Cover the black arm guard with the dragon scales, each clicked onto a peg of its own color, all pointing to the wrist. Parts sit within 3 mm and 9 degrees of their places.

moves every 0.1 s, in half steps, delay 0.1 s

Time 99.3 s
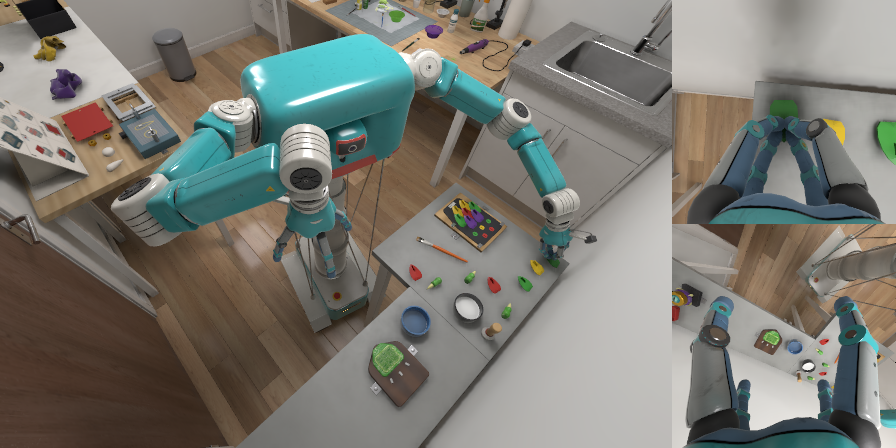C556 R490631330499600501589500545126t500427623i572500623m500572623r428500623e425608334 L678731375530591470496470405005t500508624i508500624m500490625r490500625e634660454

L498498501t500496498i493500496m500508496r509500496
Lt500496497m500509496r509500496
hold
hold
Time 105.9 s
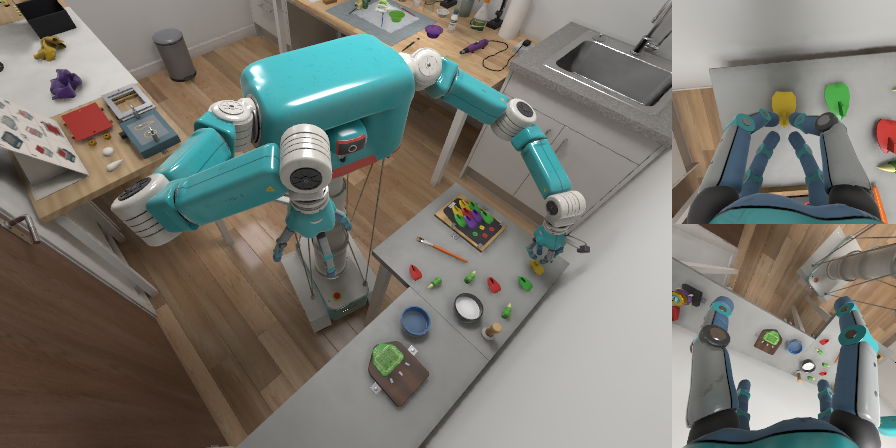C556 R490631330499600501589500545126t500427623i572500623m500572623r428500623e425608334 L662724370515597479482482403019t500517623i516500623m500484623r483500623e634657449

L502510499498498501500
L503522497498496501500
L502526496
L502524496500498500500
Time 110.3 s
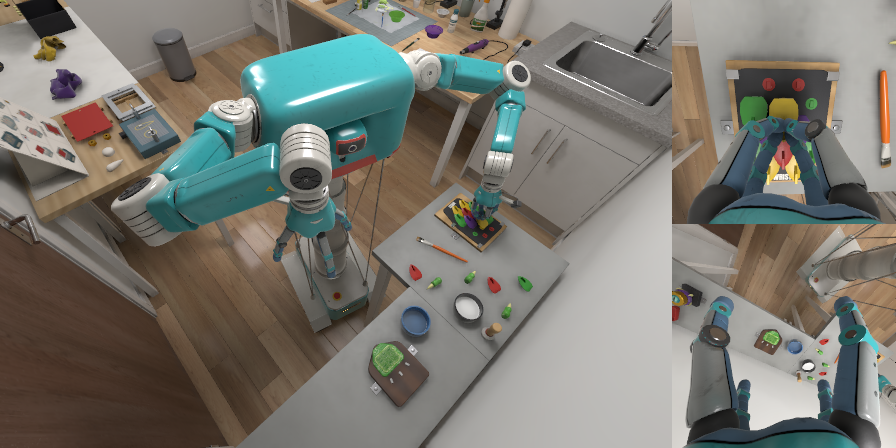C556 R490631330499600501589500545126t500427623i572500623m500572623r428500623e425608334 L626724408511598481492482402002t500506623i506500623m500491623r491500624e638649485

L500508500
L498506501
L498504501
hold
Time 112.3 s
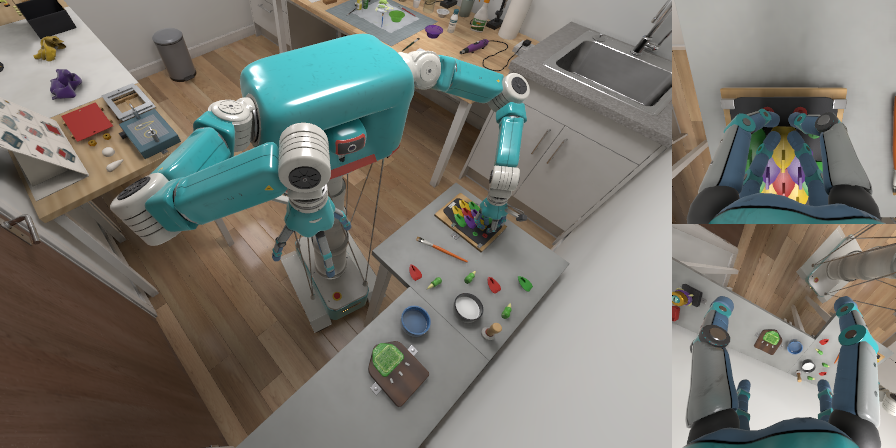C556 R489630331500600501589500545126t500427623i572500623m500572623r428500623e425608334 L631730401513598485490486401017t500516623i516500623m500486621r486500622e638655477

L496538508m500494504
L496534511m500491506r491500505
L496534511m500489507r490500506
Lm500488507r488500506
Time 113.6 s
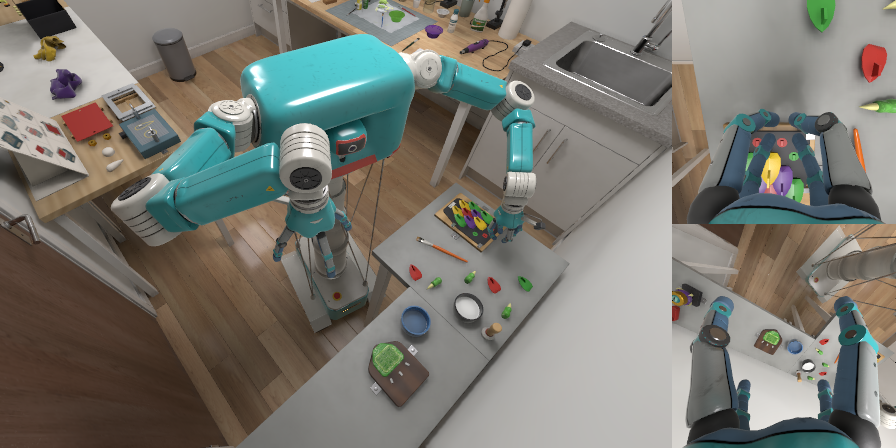C556 R490631330499600501589500545126t500427623i572500623m500572623r428500623e425608334 L637721384517597481491482402024t500516623i516500623m500479625r479500625e638655467

L532494406492500494500
L531496409492500494500
L527502423493500495500r501500500
L522506438493500495500
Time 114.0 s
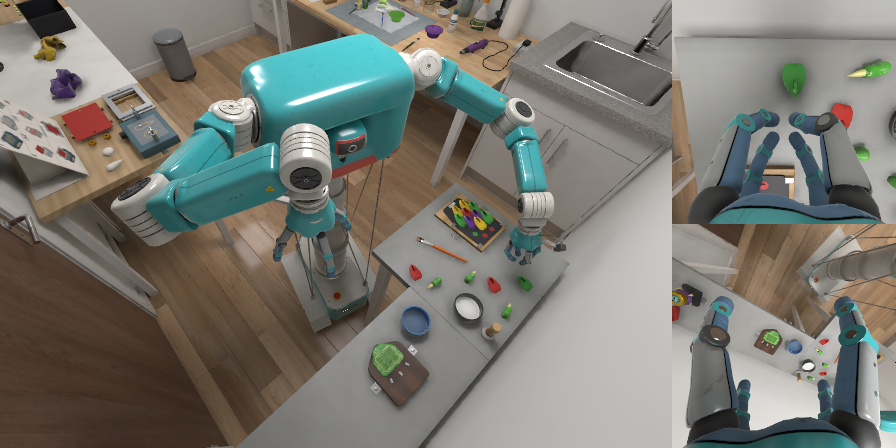C556 R490631330499600501589500545126t500427623i572500623m500572623r428500623e425608334 L644720364521595476490478403020t500516623i516500623m500483623r483500623e634658451

L517512460
L512514477
L505510491499500498500
hold
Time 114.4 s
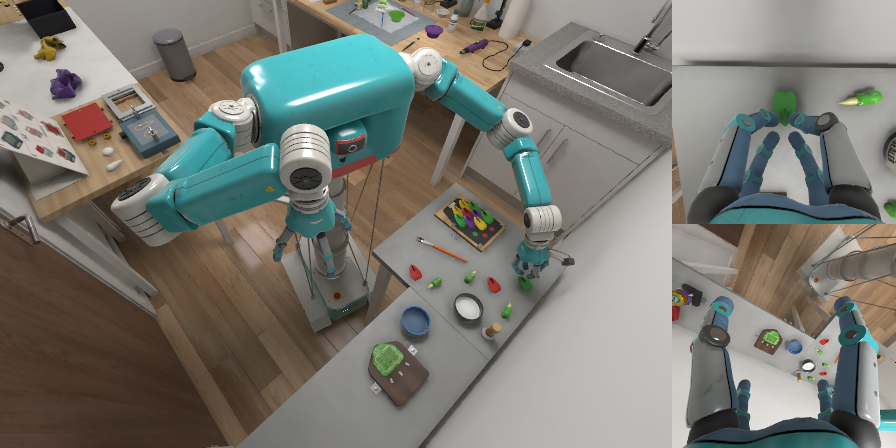C556 R490631330499600501589500545126t500427623i572500623m500572623r428500623e425608334 L647724356522594474490476403019t500516623i516500623m500484623r484500623e630660441

hold
hold
L500498503
hold
hold
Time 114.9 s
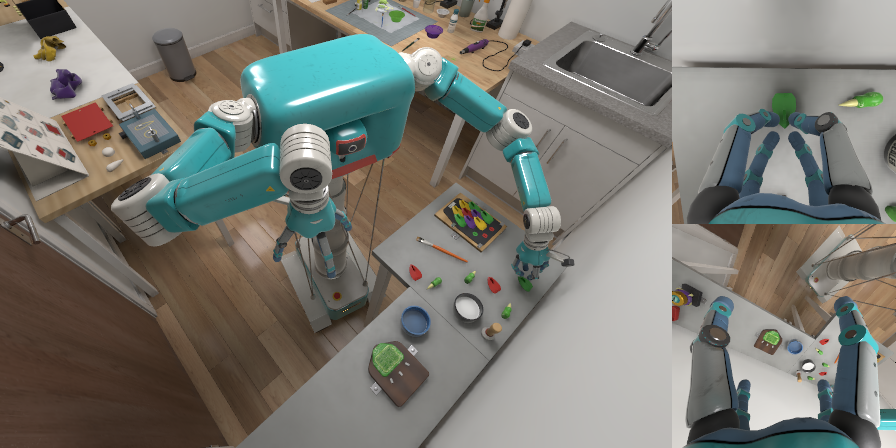C556 R490631330499600501589500545126t500427623i572500623m500572623r428500623e425608334 L647724356523594474490476404019t500516623i516500623m500484623r484500623e630660441

L500498503
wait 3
L500508497500496500500
L503520495500494500500
L503524495500494500500
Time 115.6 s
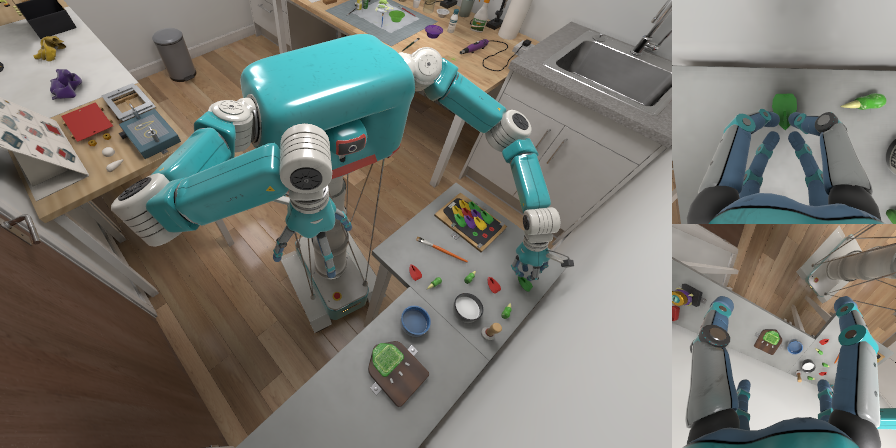C556 R490631330499600501589500545126t500427623i572500623m500572623r428500623e425608334 L648726356523594474492476403019t500516623i516500623m500484623r484500623e629660441

L503522495
L503518495500498500500
L503512497
hold
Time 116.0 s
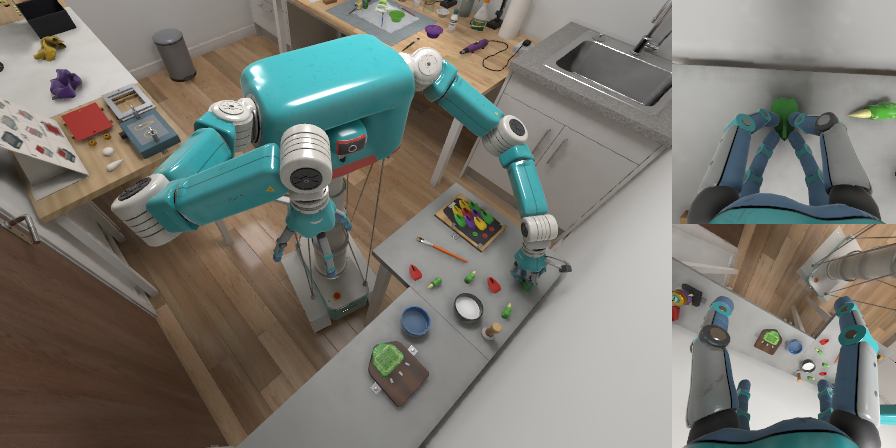C556 R490631330499600501589500545126t500427623i572500623m500572623r428500623e425608334 L649731354523594475494476403019t500516623i516500623m500484623r484500623e627663438

hold
L500498503
hold
hold
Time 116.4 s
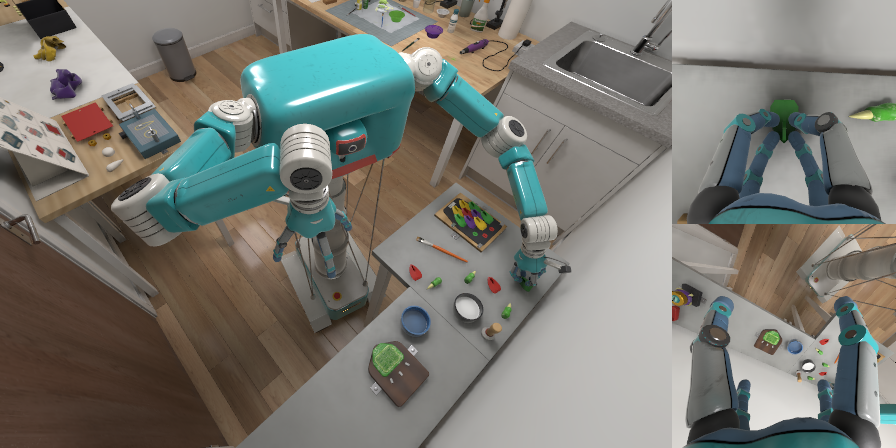C556 R490631330499600501589500545126t500427623i572500623m500572623r428500623e425608334 L649731354523594475494476403019t500516623i516500623m500484623r484500623e626663437

hold
Lt500496500i495500500m500505500r504500500
Lt500495500r505500500
Lt500495500i494500500m500506500r505500500
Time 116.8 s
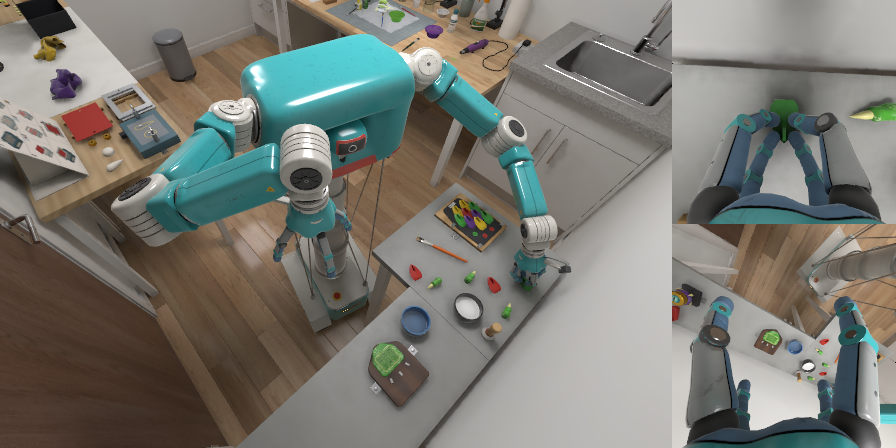C556 R490631330499600501589500545126t500427623i572500623m500572623r428500623e425608334 L649731354523594475494476403016t500515623i515500624m500485623r485500623e626663437

Lt500495500i494500500m500506500r506500500
Lt500495500i494500500m500506500r506500500
Lt500495500i494500500m500506500r506500500
L500498500t500495500i494500499m500501499r501500499
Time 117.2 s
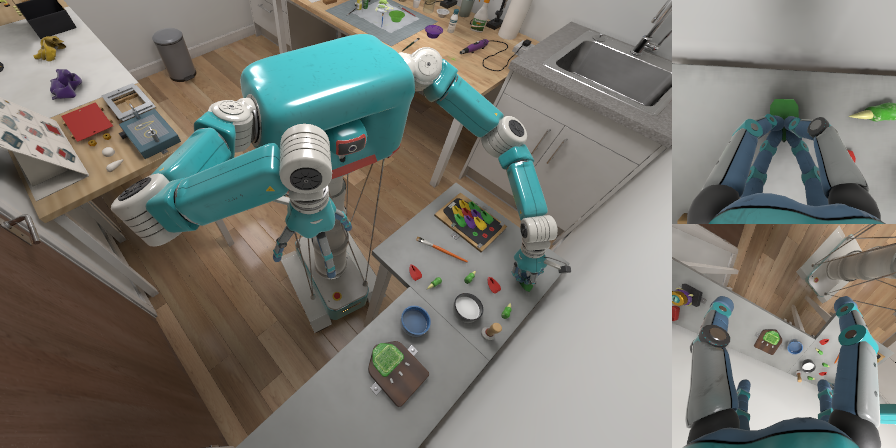C556 R490631330499600501589500545126t500427623i572500623m500572623r428500623e425608334 L649731354523594475494476403006t500509623i508500624m500490624r489500624e626663437

Lt500495500
Lt500497498i493500496m500508496r508500496
Lt500495496i491500494m500512495r511500495
Lt500492494i486500491m500516492r516500492
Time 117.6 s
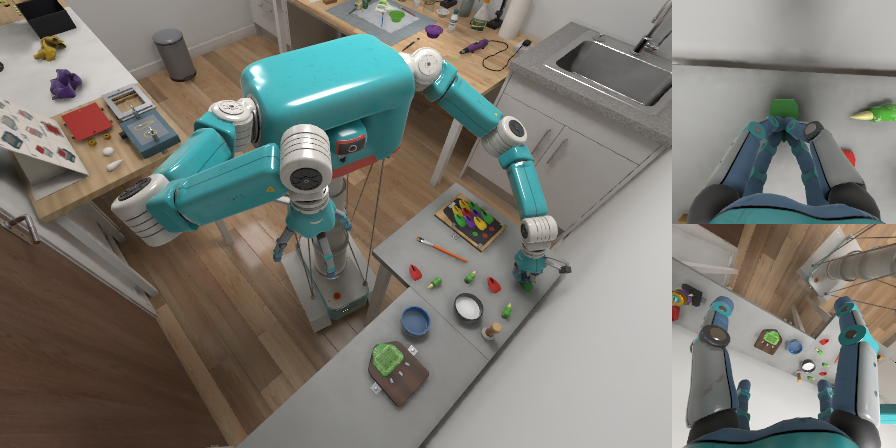C556 R490631330499600501589500545126t500427623i572500623m500572623r428500623e425608334 L649731354523594475494476403003t500507624i507500624m500490624r490500624e626663437

Lt500492495
hold
L498494504
L492478512
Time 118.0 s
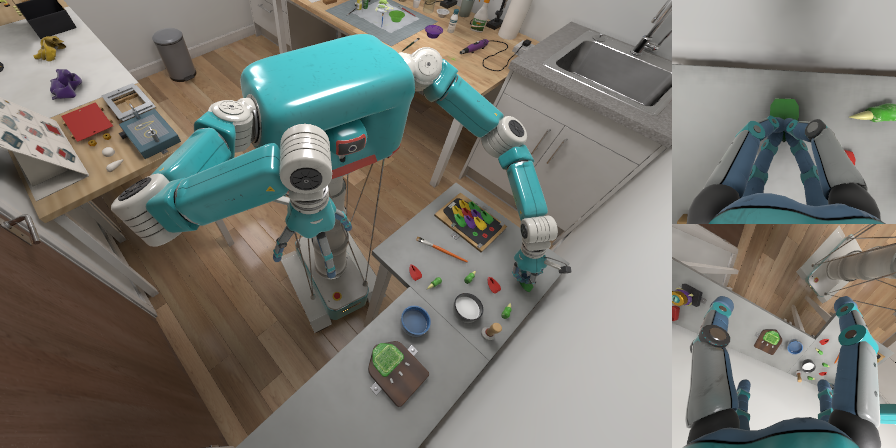C556 R490631330499600501589500545126t500427623i572500623m500572623r428500623e425608334 L649731354523594475494476403001t500506623i506500623m500491624r491500624e626663437

L485462526
L467458551
L451466576500502503500
L443474588501502504500
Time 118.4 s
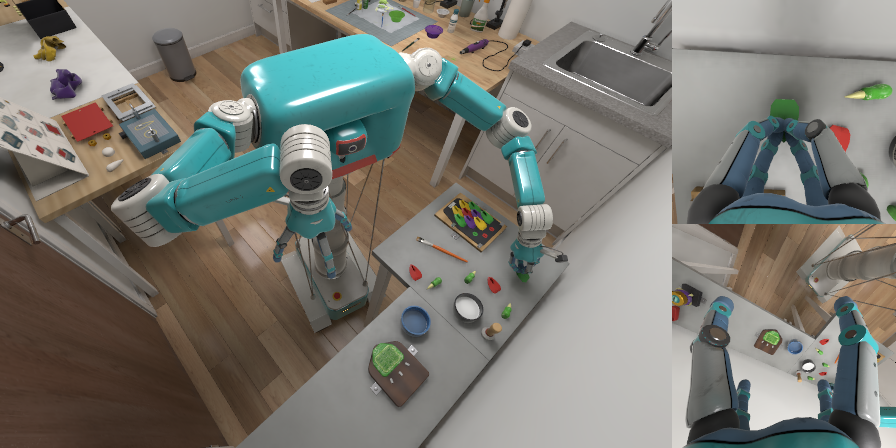C556 R490631330499600501589500545126t500427623i572500623m500572623r428500623e425608334 L644725362523594475494476403001t500506623i506500623m500491624r491500624e631661444

L442476590
L442478590503502503500
L440482591
L440486591503502503500
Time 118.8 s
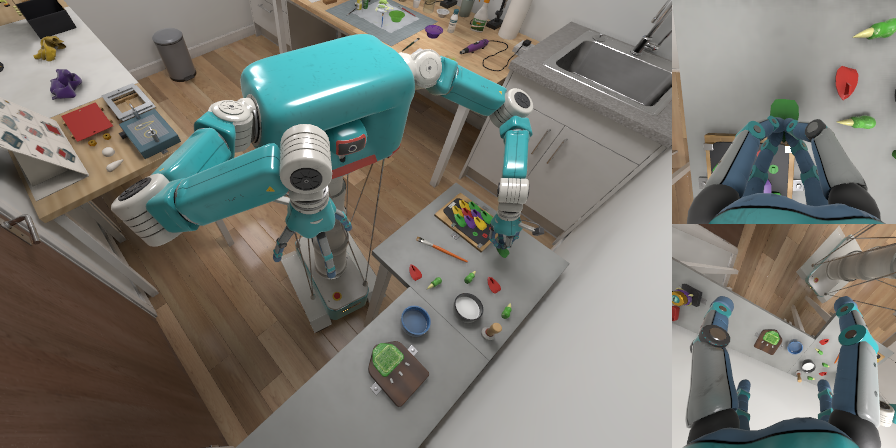C556 R490631330499600501589500545126t500427623i572500623m500572623r428500623e425608334 L632720381521595475493476403001t500506623i506500623m500491624r491500624e636657462

L443488588501502504500
L451498576501502504500
L459510560
L474522537
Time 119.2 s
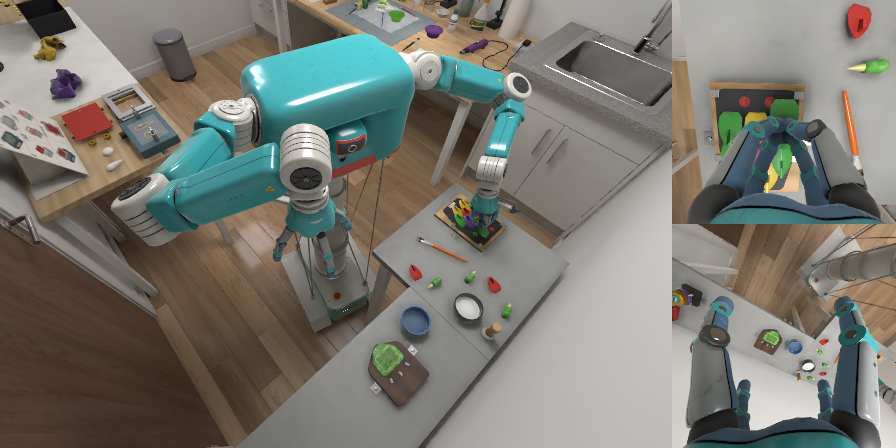C556 R490631330499600501589500545126t500427623i572500623m500572623r428500623e425608334 L621719399519595476492477403001t500506623i506500623m500491624r491500624e638654476

L488526517501500502500
L497518505
hold
hold
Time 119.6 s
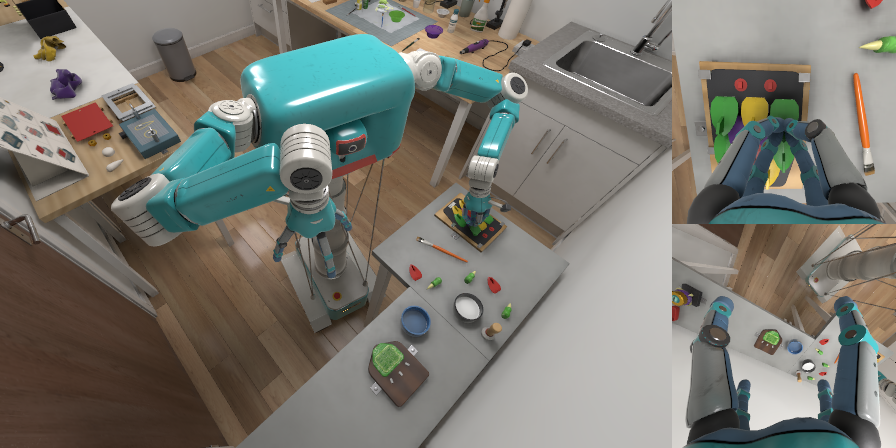C556 R490631330499600501589500545126t500427623i572500623m500572623r428500623e425608334 L618724402518595476492477403001t500506623i506500623m500491624r491500624e637655479

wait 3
L499496498
Lm500515492
L500496500
hold
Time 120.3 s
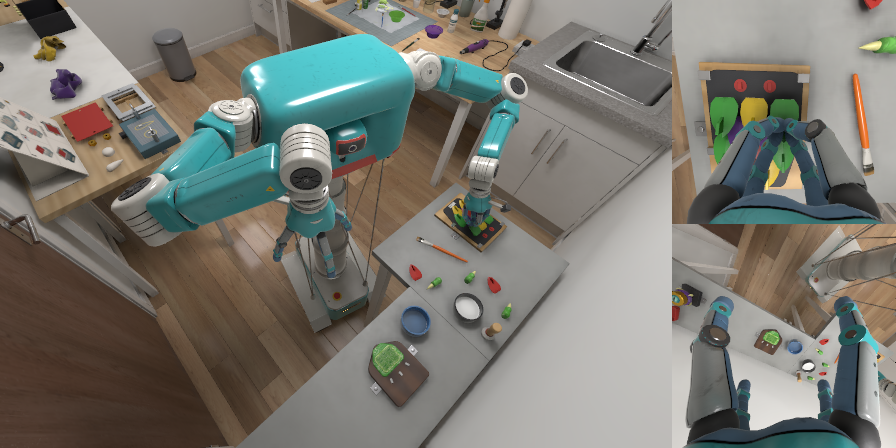C556 R490631330499600501589500545126t500427623i572500623m500572623r428500623e425608334 L618724402518595476492477403001t500506623i506500623m500492624r491500624e637655479

hold
L498504501502498499500
L500512503
L500512500
L500508500
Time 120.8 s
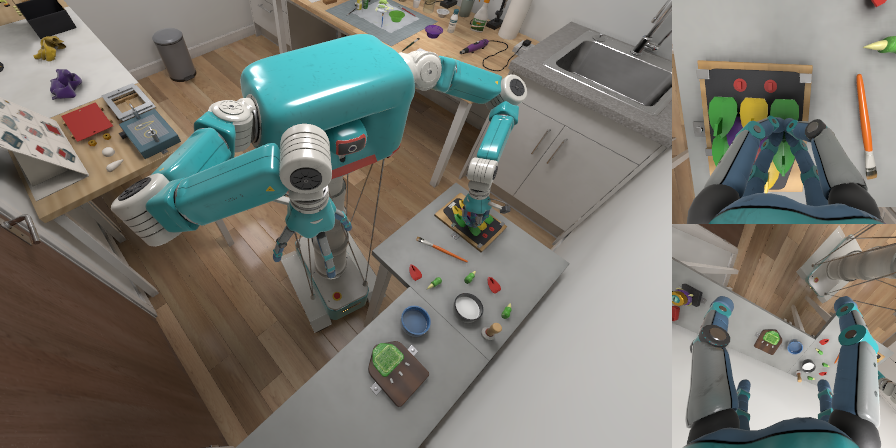C556 R490631330499600501589500545126t500427623i572500623m500572623r428500623e425608334 L618725402519596477493478403001t500506623i506500623m500492624r491500624e637656478

hold
hold
Lr514500493
hold
Lt500495497i490500495m500511494r511500495
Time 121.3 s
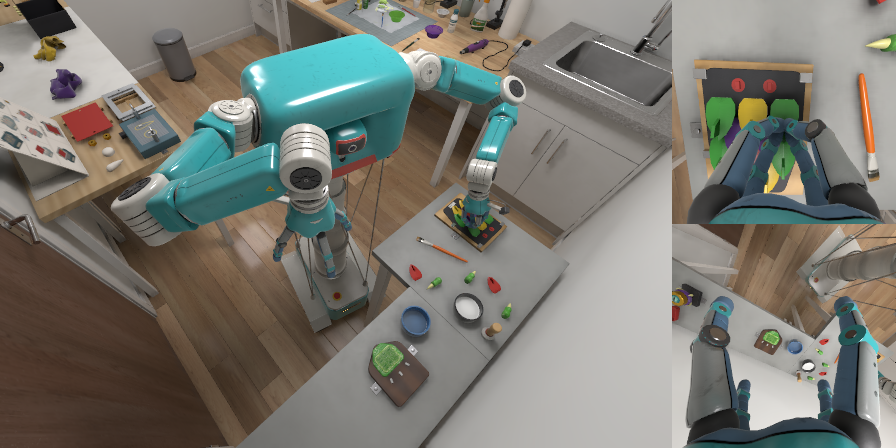C556 R490631330499600501589500545126t500427623i572500623m500572623r428500623e425608334 L618726402519596477493478403001t500506623i506500623m500492624r491500624e637657478

Lt500498499i497500498m500504498r504500498
L502498499t500501500i501500500m500499500r499500500
L505498496t500502500i502500500m500498500r498500500
L508500494t500503500i503500500m500497500r497500500
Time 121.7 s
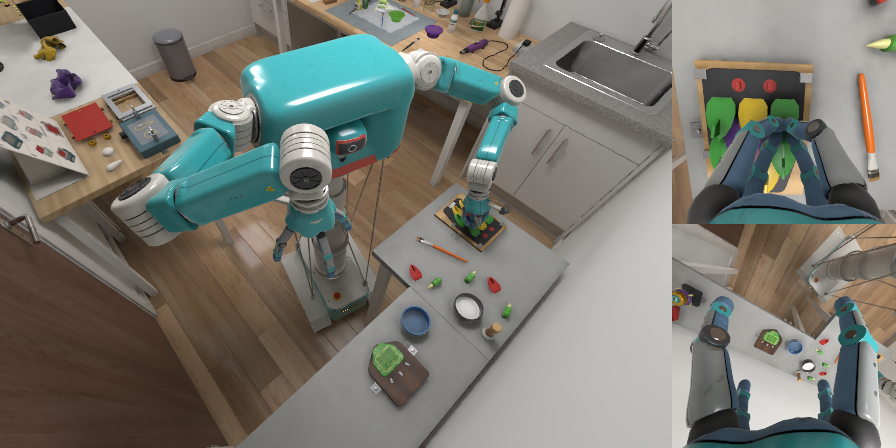C556 R490631330499600501589500545126t500427623i572500623m500572623r428500623e425608334 L618726402519596477493478403004t500507623i507500624m500490625r490500624e637657478

L511502488505502503500t500504499i504500499m500496499r496500499
L512502483512504505500t500507500i508500500m500493499r493500499
L517504476515504509500i507500500m500495499r495500499
L520506473514504507500r497500499
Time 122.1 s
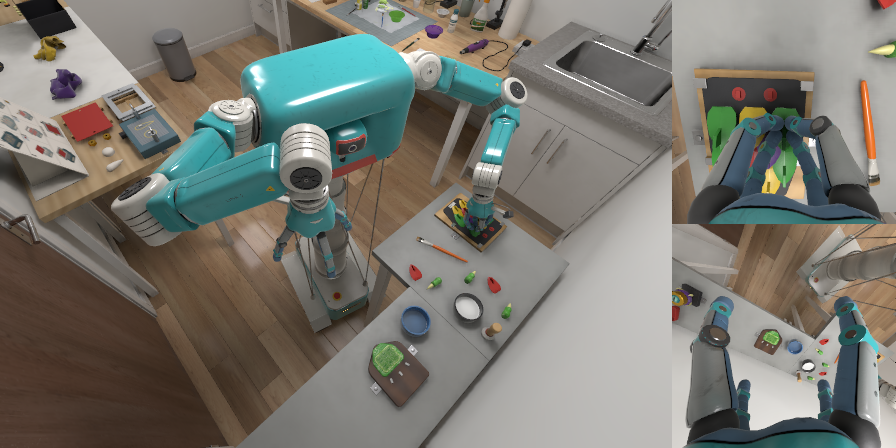C556 R490631330499600501589500545126t500427623i572500623m500572623r428500623e425608334 L621727399517597481492482402012t500512623i511500623m500487624r486500624e637657475

L514506483509502505500m500499500
L506508495r501500500
L501518502
L498526501
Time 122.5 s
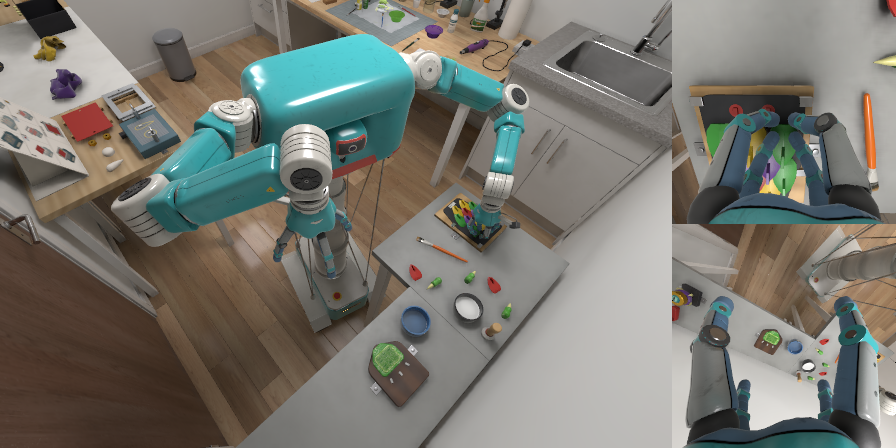C556 R490631330499600501589500545126t500427623i572500623m500572623r428500623e425608334 L624729395512599488491489401019t500516623i516500623m500484623r483500623e637659469

L498536504
L497544505r497500502
L496540508m500494504
L496534511501500502500m500491506r492500505
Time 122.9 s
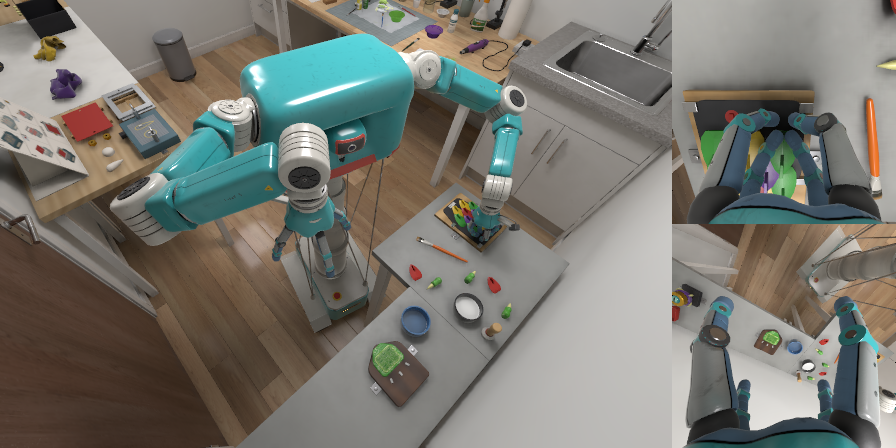C556 R489630331500600501589500545126t500427623i572500623m500572623r428500623e425608334 L624731394513598487491488401012t500516623i516500623m500490619r490500619e636660469

Lm500489507r490500506
Lm500488507r489500506
L496530511m500486508r487500507
L496510511m500485508r486500507
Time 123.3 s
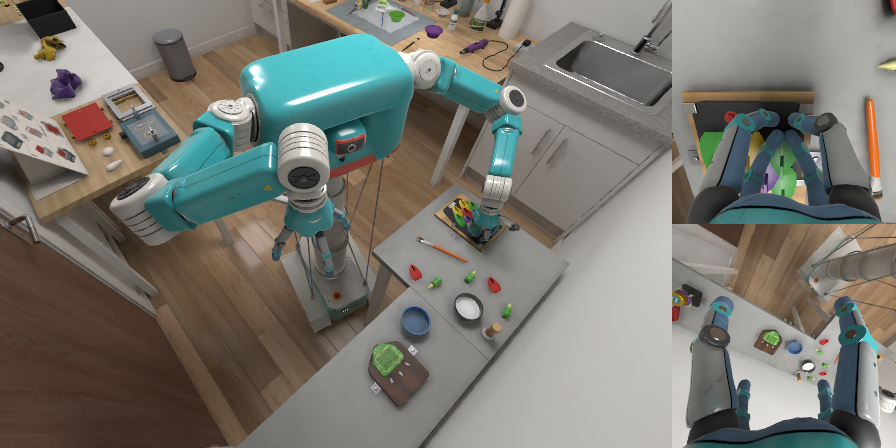C556 R489631331500600501589500545126t500427623i572500623m500572623r428500623e425608334 L624731394513598486491487401012t500516623i516500624m500491619r490500619e636660469

L495484504m500483509r484500508
L495458478501506502500m500482508r483500507
L495440447500512500500m500484505r486500505
L498448416499514498500m500499499r502500498
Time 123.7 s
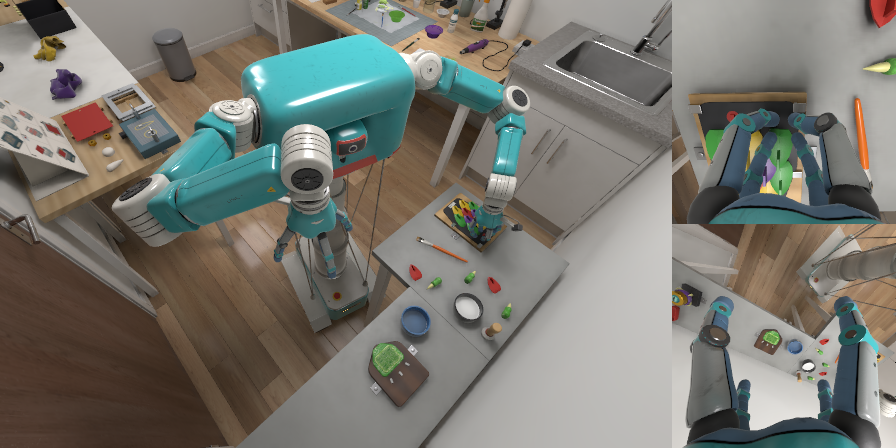C556 R490631330499600501589500545126t500427623i572500623m500572623r428500623e425608334 L624726391511598487488488401026t500516623i516500624m500476627r476500627e637659467

L501470401500516500500m500507496r508500496
L502486395498516501500m500510496r509500496
L500492396498516501500
L499496410499514498500r503500499
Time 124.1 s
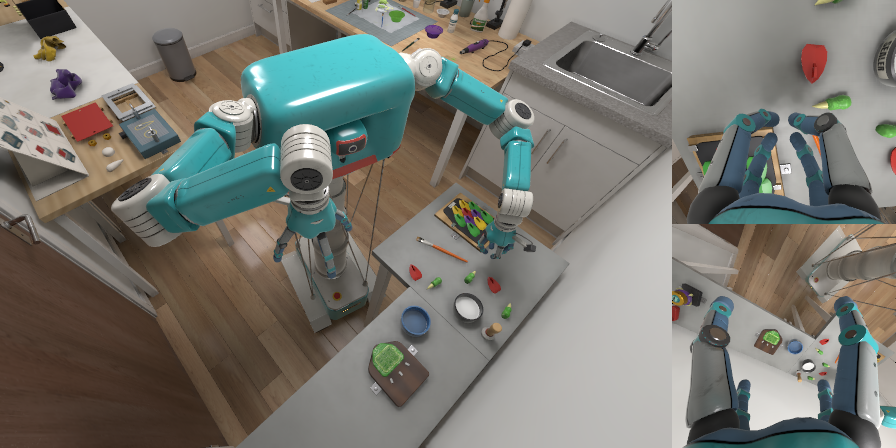C556 R490631330499600501589500545126t500427623i572500623m500572623r428500623e425608334 L624720370509599486477488403021t500516623i516500624m500481624r482500624e634658450

L501502426499512498500m500502499
L503512451497508500500
L503518472
L501512492500502500500
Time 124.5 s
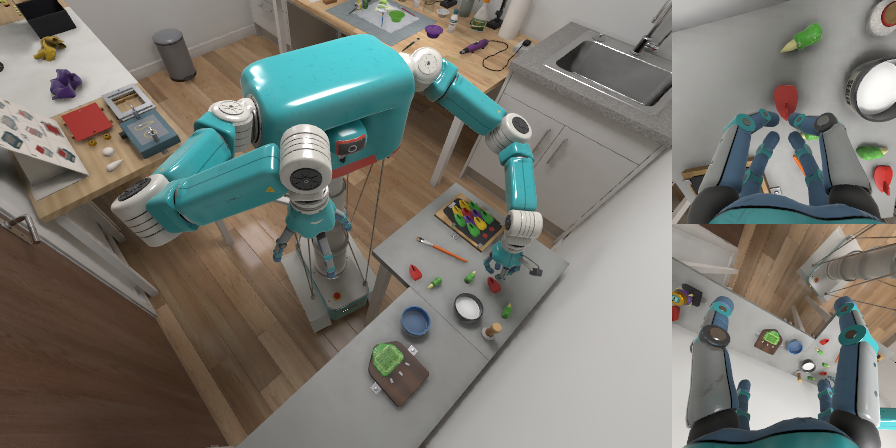C556 R490631330499600501589500545126t500427623i572500623m500572623r428500623e425608334 L624723356508598485470488405019t500516623i516500624m500484623r484500623e627659436

L499502498
hold
hold
L500510500499498498500
L500522497499496498500
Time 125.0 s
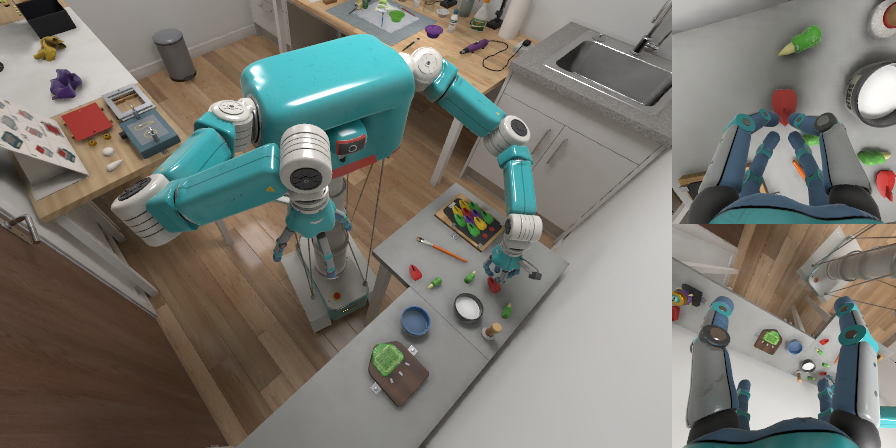C556 R490631330499600501589500545126t500427623i572500623m500572623r428500623e425608334 L624724355508599485469488406019t500516623i516500624m500484623r484500623e626660434

L500526497
L502524496498498501500
L502520499
L500514500500498500500
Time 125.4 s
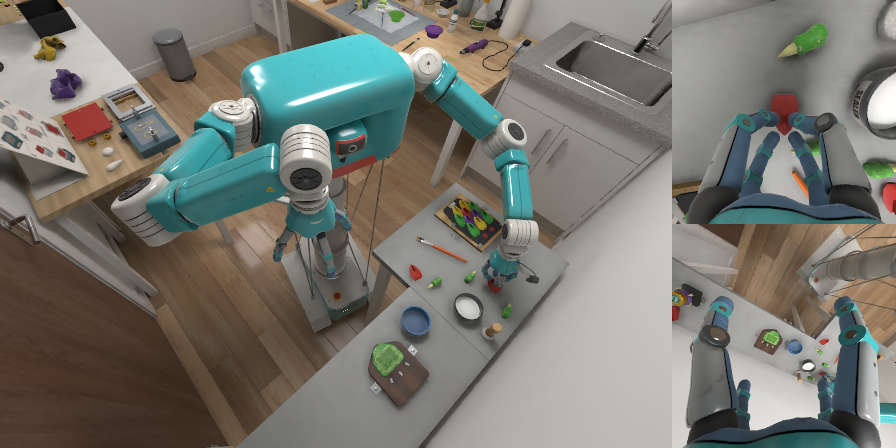C556 R490631330499600501589500545126t500427623i572500623m500572623r428500623e425608334 L624729353509598484471487405019t500516623i516500624m500484623r484500623e624662433

L500506500
hold
hold
hold
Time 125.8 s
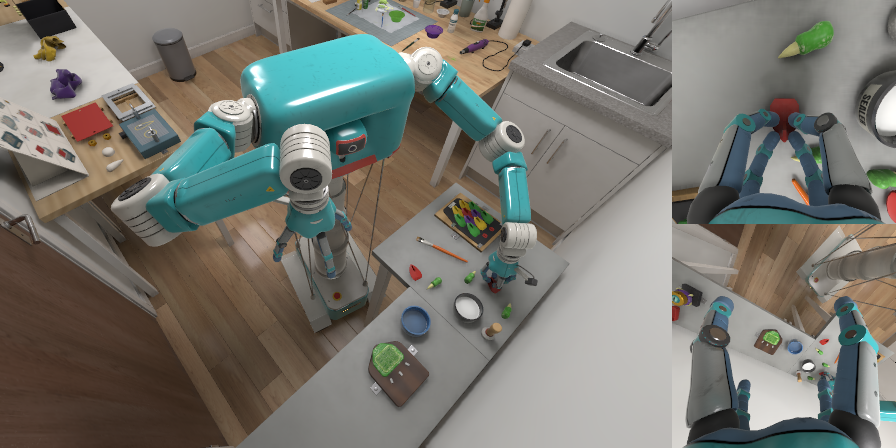C556 R490631330499600501589500545126t500427623i572500623m500572623r428500623e425608334 L624732353509598485472488405019t500516623i516500624m500484623r484500623e623663432

hold
Lt500496500i495500500m500504500r504500500
L498496501t500495500i494500500m500505500r505500500
Lt500495500m500505500r505500500
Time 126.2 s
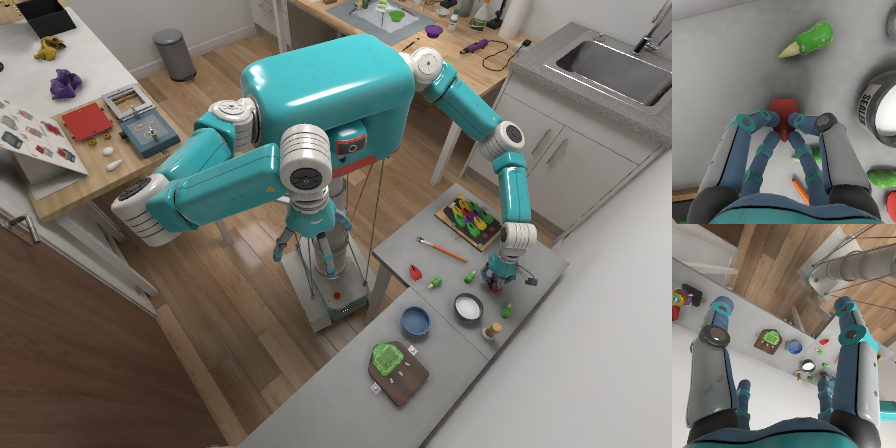C556 R490631330499600501589500545126t500427623i572500623m500572623r428500623e425608334 L624732353509598484472487405018t500515623i516500624m500484623r484500623e623663432

Lt500495500i494500500m500505500r506500500
Lt500495500i494500500m500505500r506500500
Lt500495500i494500500m500506500r506500500
Lt500495500i493500499m500500499r501500499
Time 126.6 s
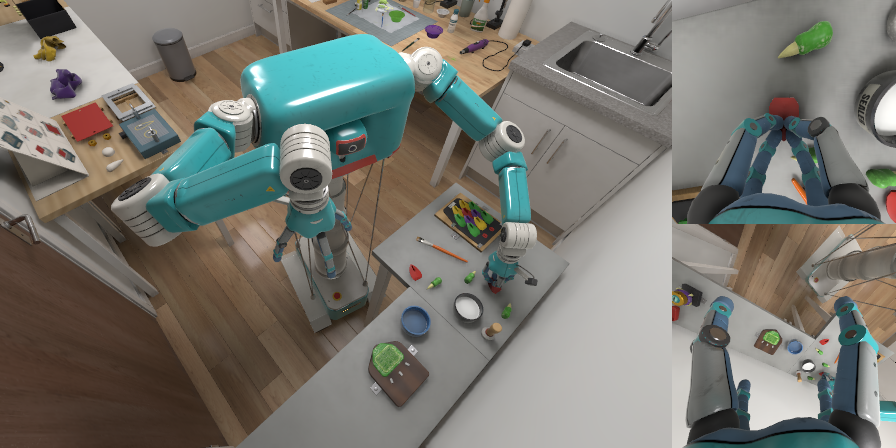C556 R490631330499600501589500545126t500427623i572500623m500572623r428500623e425608334 L624731353509598484472487405007t500509623i509500624m500489624r489500624e623663432

L500498503t500498499i496500498m500504498r504500498
Lt500496497i492500495m500509495r510500495
Lt500493495i488500492m500514493r515500492
Lt500493496i489500493m500512494r513500493
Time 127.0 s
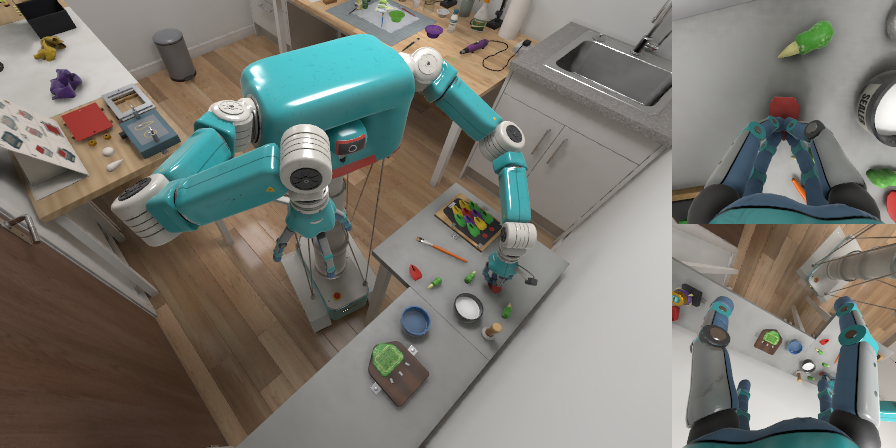C556 R490631330499600501589500545126t500427623i572500623m500572623r428500623e425608334 L624731353509598484472487405004t500507623i507500624m500490624r490500624e623663432

hold
Li489500493
L500494503i488500493m500512494
L500478513t500493496r513500493
